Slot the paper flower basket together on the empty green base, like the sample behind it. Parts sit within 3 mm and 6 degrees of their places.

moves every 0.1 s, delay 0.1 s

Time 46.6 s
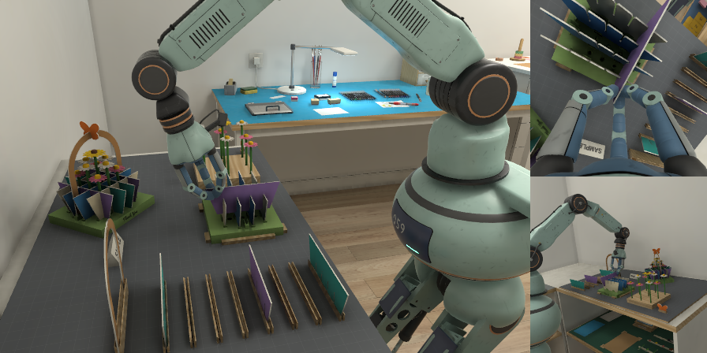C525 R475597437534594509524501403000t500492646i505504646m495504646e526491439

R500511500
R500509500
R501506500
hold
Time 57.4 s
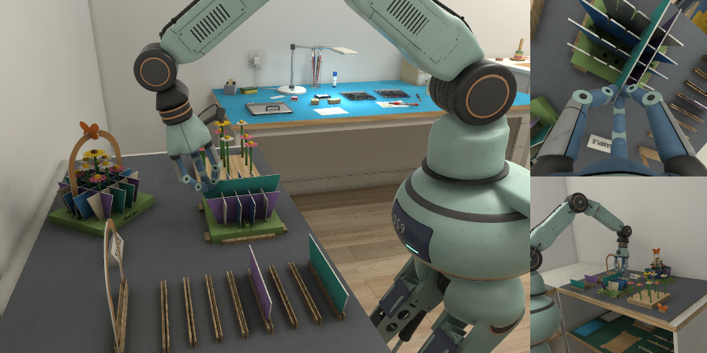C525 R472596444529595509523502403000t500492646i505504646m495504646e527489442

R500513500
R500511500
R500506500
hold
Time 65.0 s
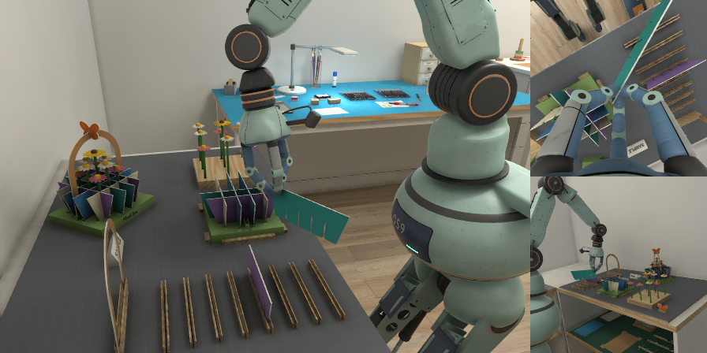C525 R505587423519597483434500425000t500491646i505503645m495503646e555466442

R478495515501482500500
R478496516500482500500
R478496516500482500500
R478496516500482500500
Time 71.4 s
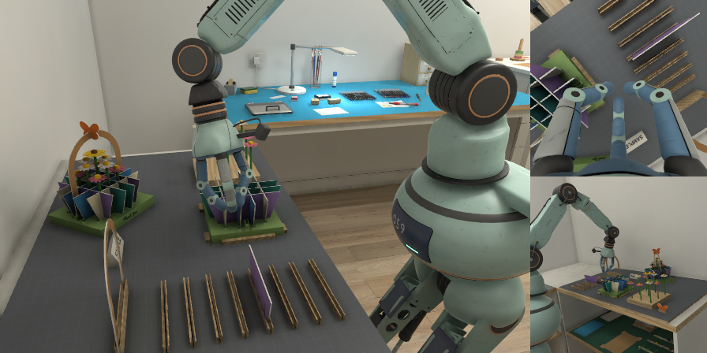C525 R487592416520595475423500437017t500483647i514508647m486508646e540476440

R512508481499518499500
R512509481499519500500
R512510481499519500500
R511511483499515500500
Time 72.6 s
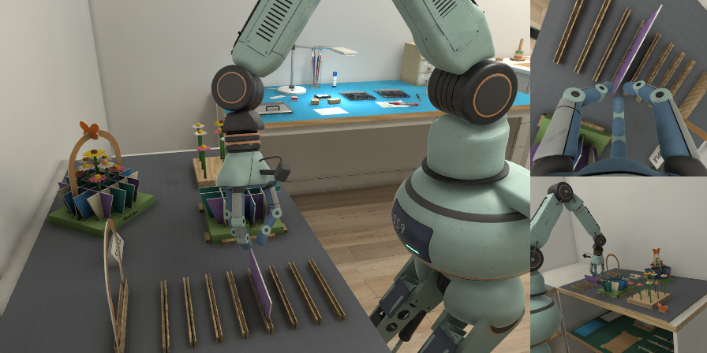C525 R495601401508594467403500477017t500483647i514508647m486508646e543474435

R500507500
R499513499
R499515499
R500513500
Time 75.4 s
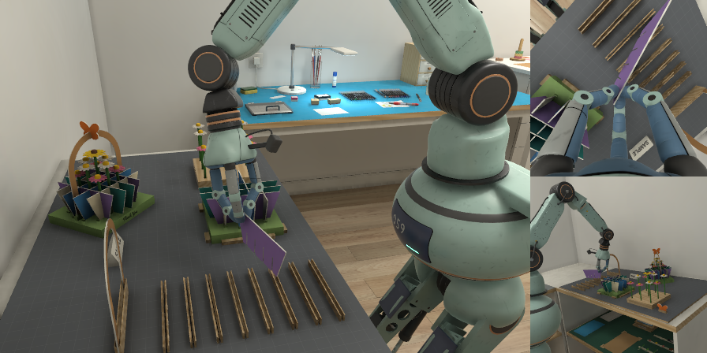C525 R490593411519594471416500445000t500493646i505505646m495505646e542475439

R489490522500482500500
R490490521500482500500
R490491521501482500500
R489492522501482500500
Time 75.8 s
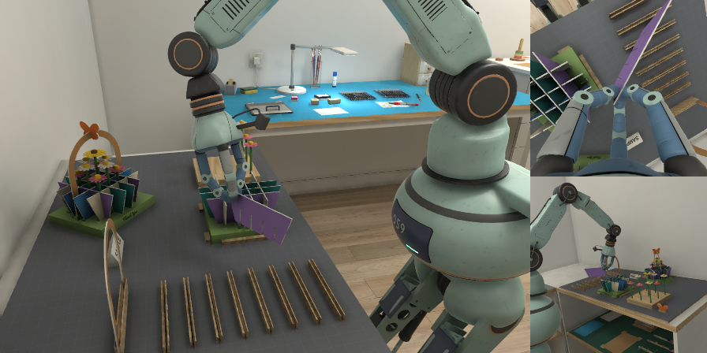C525 R486589421526594477434500425000t500493646i505505646m495505646e539477442

R489492522500482500500
R489493522500482500500
R489494522501482500500
R489494522501482500500
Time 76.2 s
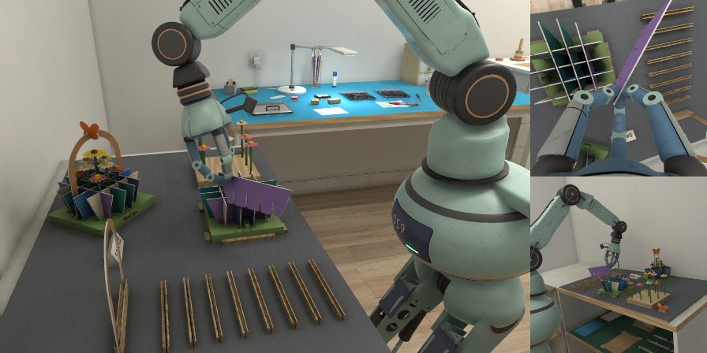C525 R482585431531594485458500409000t500493646i505505646m495505646e536480444

R489494522500483500500
R489495523500482500500
R489496523500482500500
R489497523501482500500
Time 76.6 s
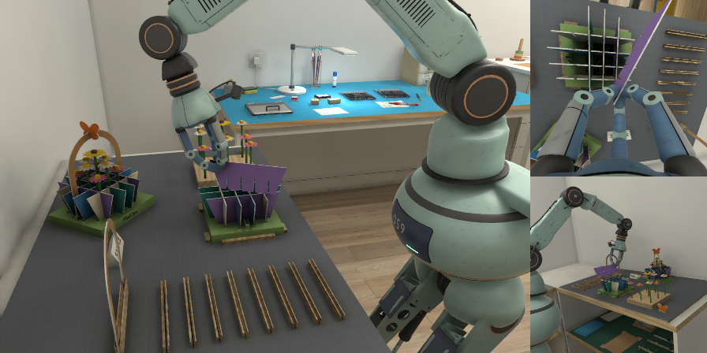C525 R477582442534594494484500401000t500493646i505505646m495505646e533483446

R489498523501482500500
R489500523500482500500
R489504523500483500500
R492508517501488500500
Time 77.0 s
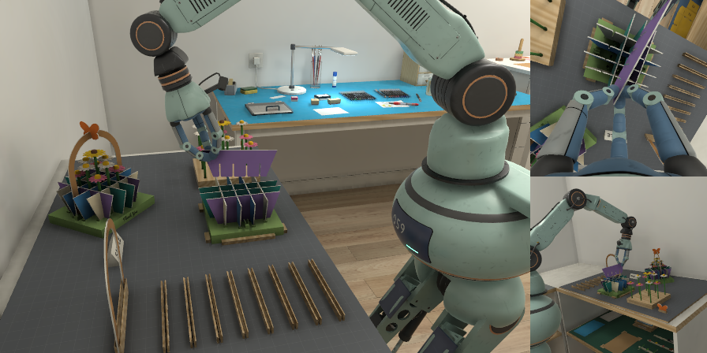C525 R473582452534594503512499401000t500493646i505505646m495505646e530486448

R495510510501494500500
R498507505500497501500
R499502501500499501500
hold
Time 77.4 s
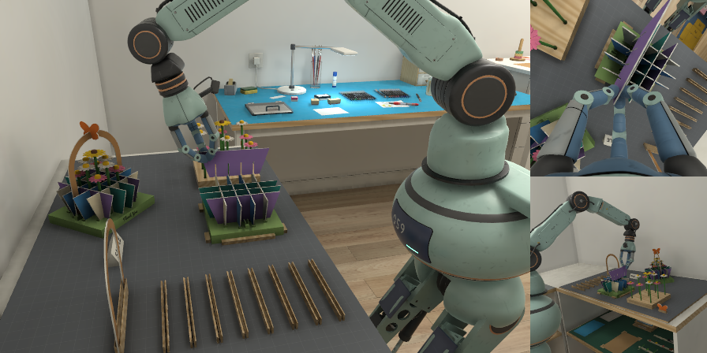C525 R470585458534594508524500403000t500493646i505505646m495505646e527488449

hold
R500500500
hold
hold
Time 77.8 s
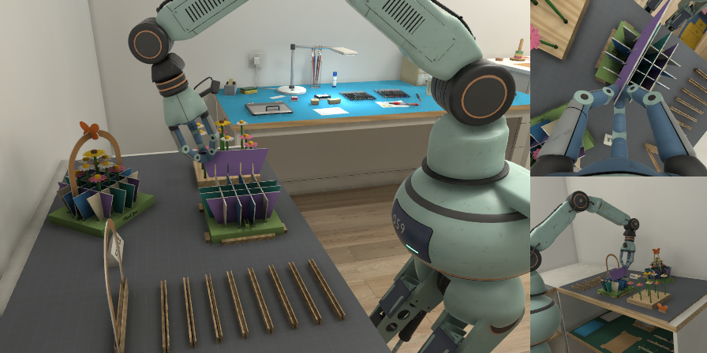C525 R470585458533594508524500403000t500493646i505505646m495505646e527488449

R502504500500500498500
R503509501501500497500
R501512501
R500512500
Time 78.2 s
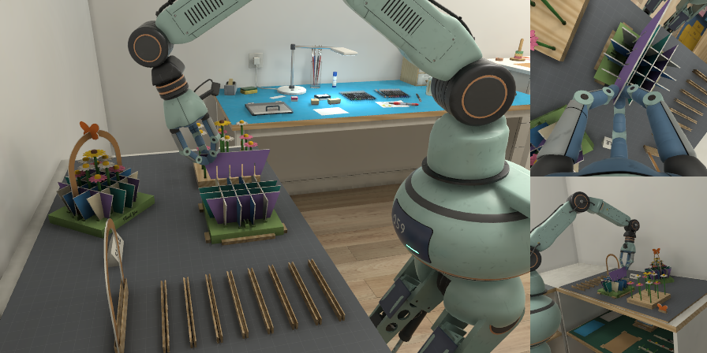C525 R471587458535593509524500403000t500493646i505505646m495505646e526490449

R500512500
R500511500
R500512500
R500512500
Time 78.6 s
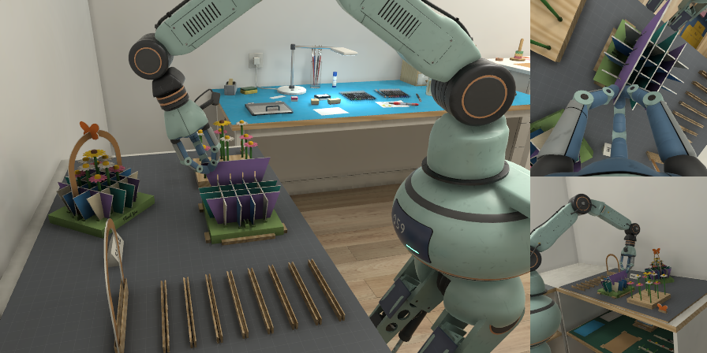C525 R471592458536593509524500403000t500493646i505505646m495505646e525492449

R500512500
R500512500
R500512500
R500511500
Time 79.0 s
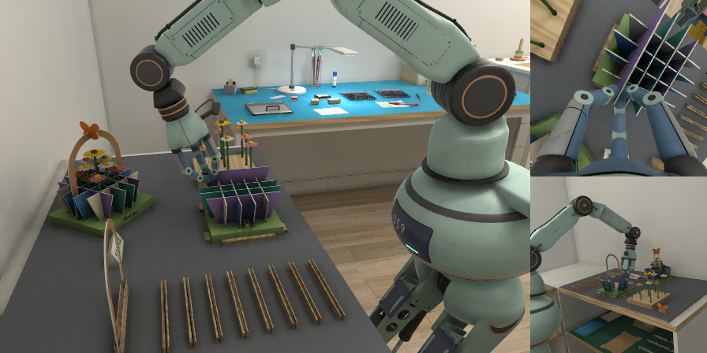C525 R471597458536593509524500403000t500493646i505505646m495505646e523494449

R500511499
R500510499
R500506500
hold
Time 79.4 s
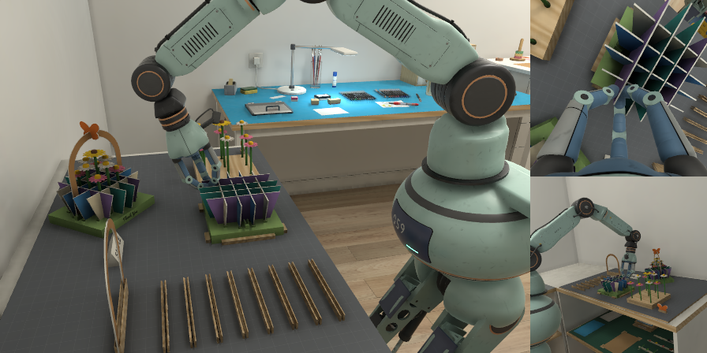C525 R471602458536593509524500403000t500493646i505505646m495505646e521497449

hold
Rt500522486i475484479m524484479
Rt500511494i487492491m513492491
Rt500499500i500500501m500500501
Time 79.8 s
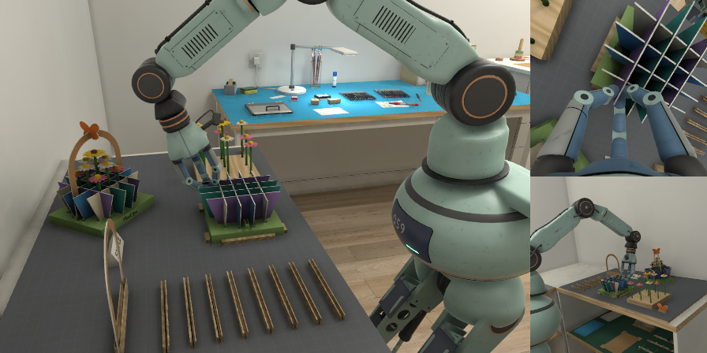C525 R471603458536593509524500403000t500493646i505505646m495505646e521497449

Rt500498500i502501500m498501500
Rt500496500i503502500m497502500
Rt500489499i509505499m490505499
Rt500477499i518509500m482509500
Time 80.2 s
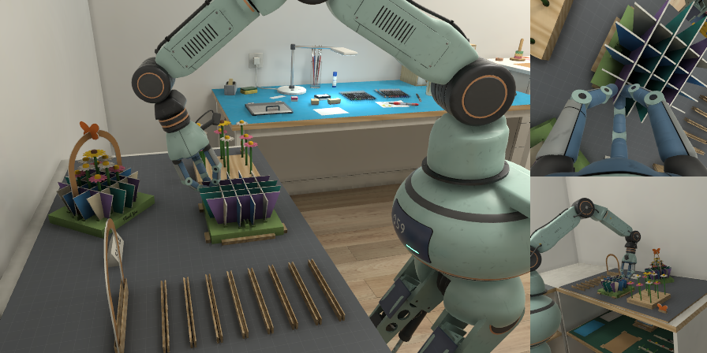C525 R471603458536593509524500403004t500489647i507506646m493506647e521497449

Rt500482499i520509500m483508500
Rt500490500i521509501
Ri520509503
Ri520508504
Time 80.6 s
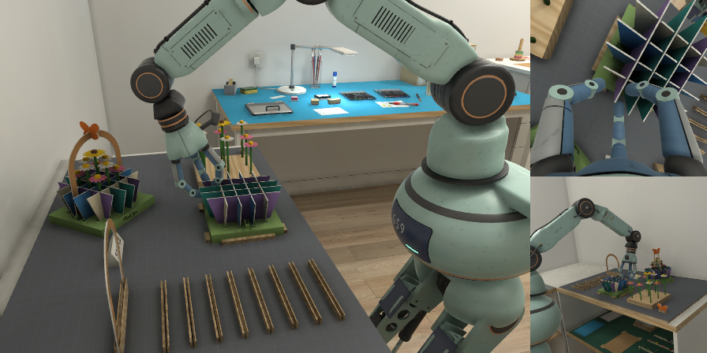C525 R470602458536593509524500403036t500469646i516511643m476514647e521497449

R501495500i521508504
R498487499i522508505
R498478501500504501500i520508505
R502472507501510502500
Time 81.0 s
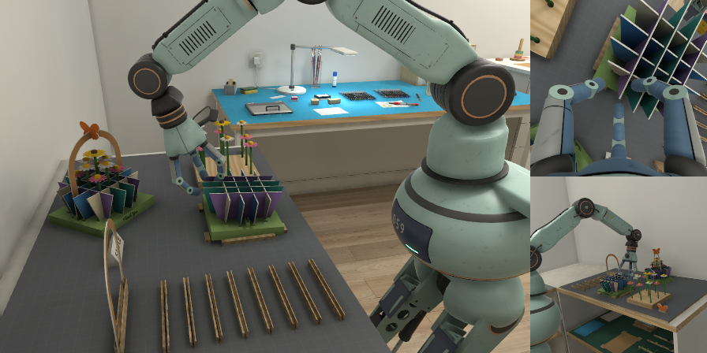C525 R469600458536593509524500403046t500469647i528516645m474515647e521497449

R504472513502514504500i508503502
R506477518502517504500i491496500
R507482521502518504500i487494499
R507485523503518504500i487495498
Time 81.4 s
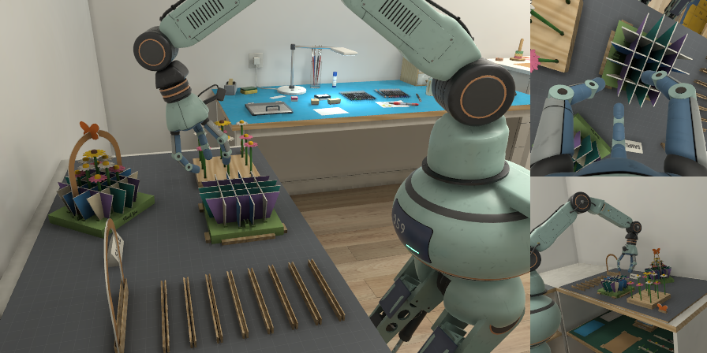C525 R471588463533594504504503400054t500469647i539521648m474515647e527489452

R508486524503518504500
R509488525502518504500
R509490526502518504500
R509492526503518504500
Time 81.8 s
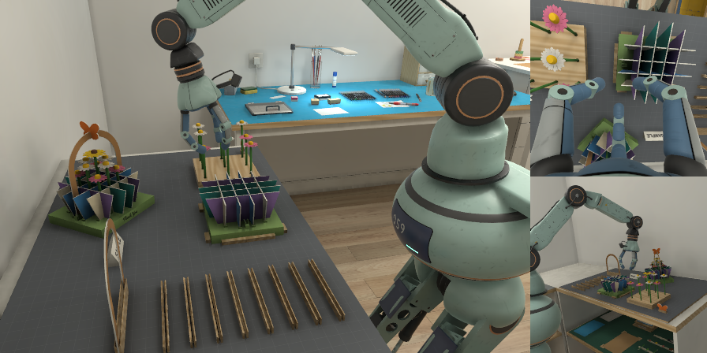C525 R474582473527596500476506403045t500469647i527516647m474515647e533482457

R509492526503518504500
R509493526502517504500
R509495526502517504500
R509496527503518504500
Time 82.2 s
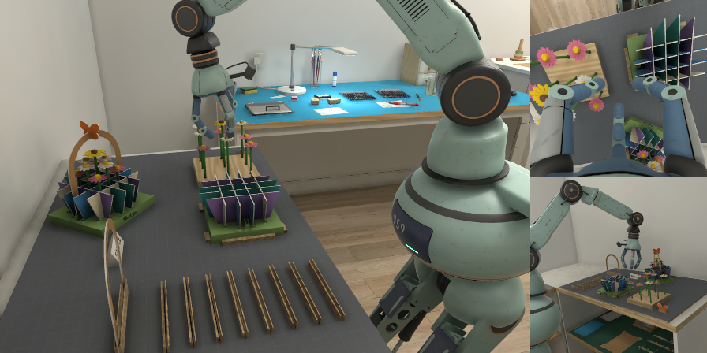C525 R478579484520598497450507414045t500469647i527516646m474515647e539477462

R509496527503518504500
R509497526503517504500
R510498526503518504500
R509499527502518504500
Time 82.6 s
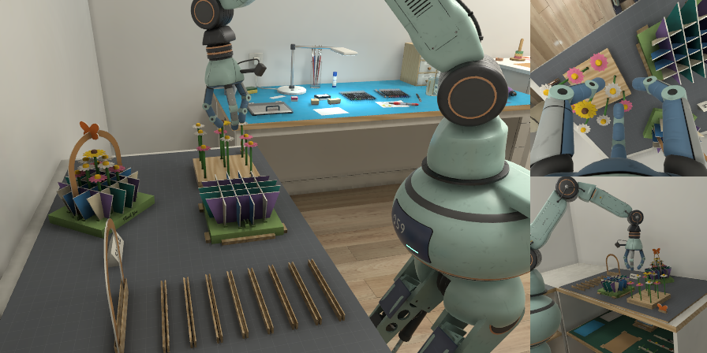C525 R483577496513599496428507431045t500469647i527516646m474515647e544474466

R509501527502518504500
R509502527503518504500
R510504526503517504500
R509507525503517504500
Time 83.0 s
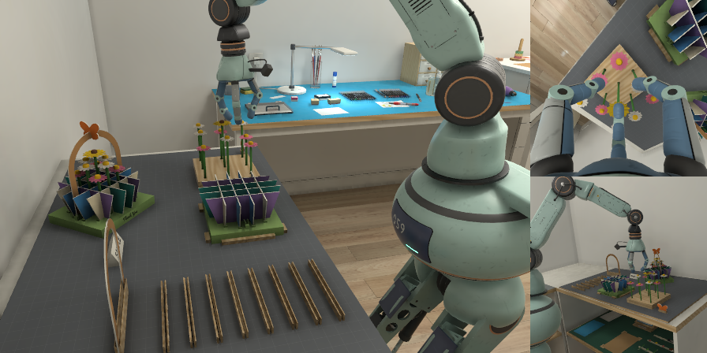C525 R487578508506600497412504454045t500469647i527516646m474515647e547472470

R507514520502515504500
R504523512502511503500
R502525506501507501500
R501521502
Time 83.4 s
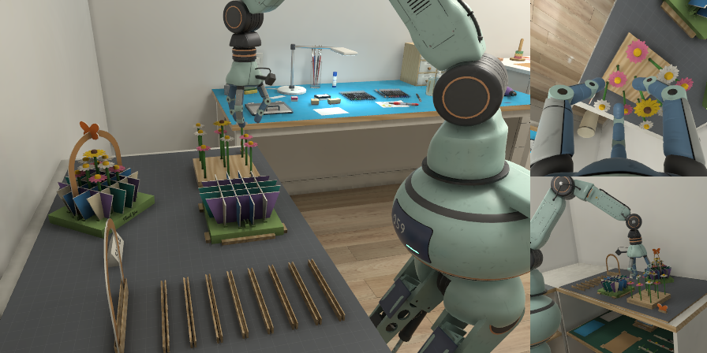C525 R490584516500600499403500474045t500469647i527516646m474515647e548473474

R500513500
hold
hold
R500500500
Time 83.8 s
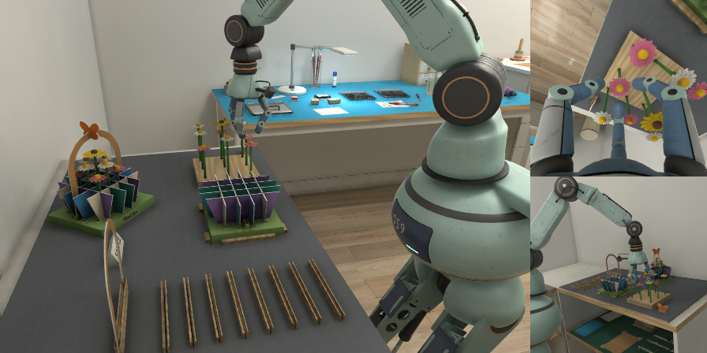C525 R490590517501600500403500477045t500469647i527516646m474515647e546475475

hold
hold
hold
R500505499
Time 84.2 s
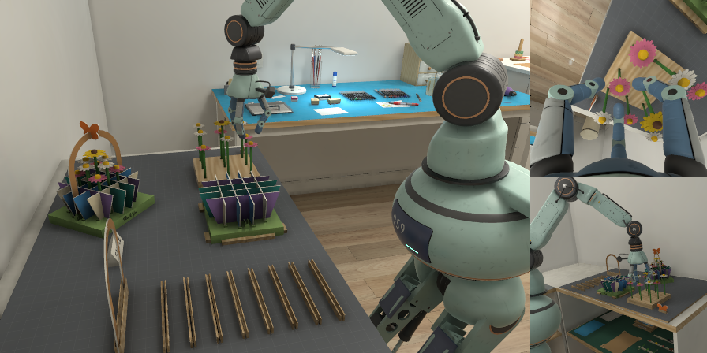C525 R490590517500600500403500477045t500469647i527516646m474515647e546475475

R501511498
R500514499
R500514500
R500513500
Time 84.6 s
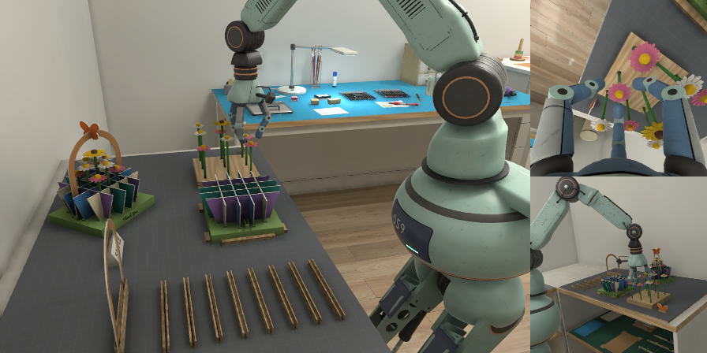C525 R490594517501600500403500477045t500469647i527516646m474515647e544477476

R500510500
R500506500
hold
hold
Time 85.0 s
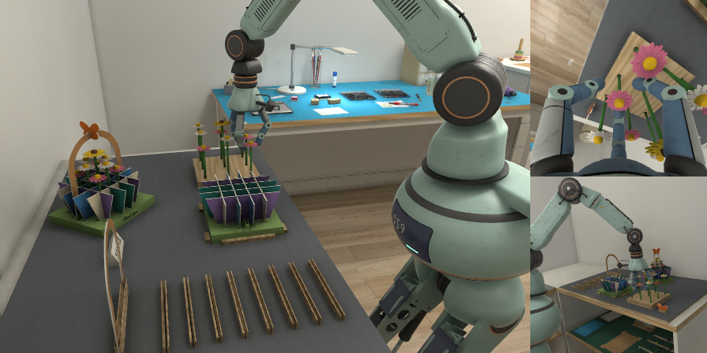C525 R490599517500600500403500477045t500469647i527516646m474515647e542479477

hold
R499500500t500505500i496498500m504497500
hold
R499500500t500505500i496498500m504497500
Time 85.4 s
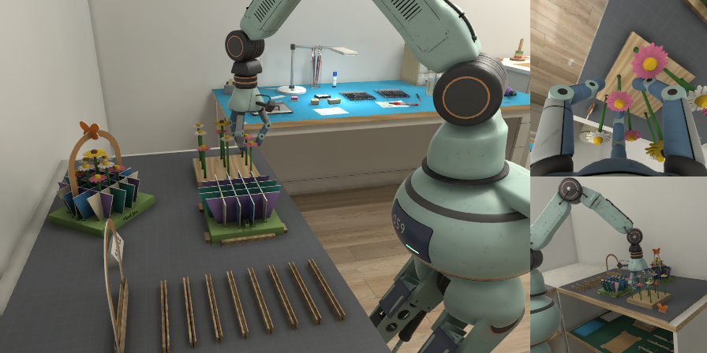C525 R490599517500600500403500477043t500470647i526515646m475515647e542479477

Rt500505500i496497500m504498500
Rt500501500i500499500m501500500
Rt500504499i495497498m505497498
Rt500501500i498499500m501499500
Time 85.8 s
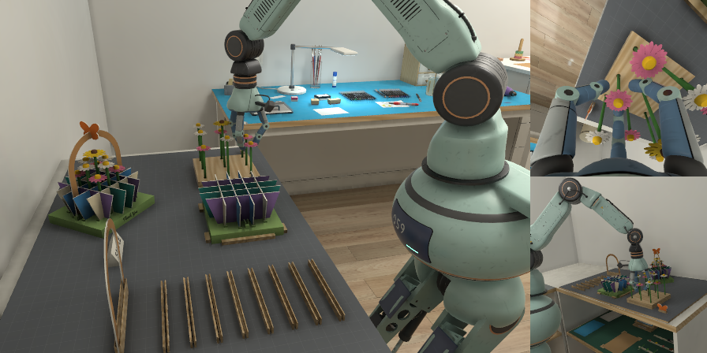C525 R490599517500600500403500477032t500476647i522512646m479512647e542479477

Rt500503499i496498499m504498499
Rt500504498i495497498m505497498
Rt500500501i500500501m499501501
Rt500498501
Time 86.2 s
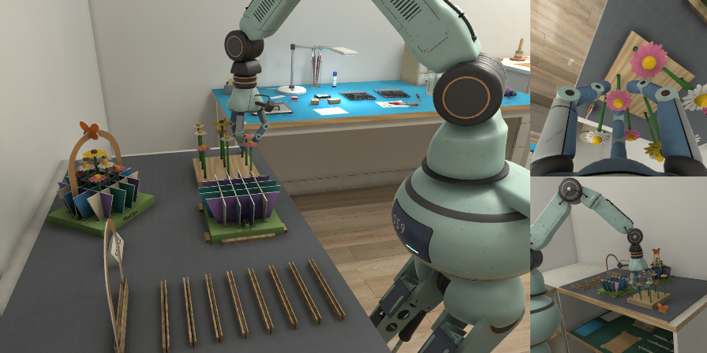C525 R490599517500600500403500477025t500479645i518510645m483510645e542479477

R500499500
R500494500
R500488500
R500482500
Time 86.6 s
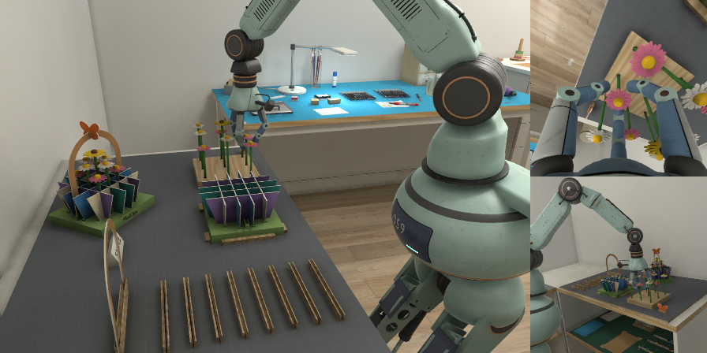C525 R490597517501600500403500477029t500477646i519511647m481511647e543478477

R500475500
R500464500
R500455499
R500455495500500500500
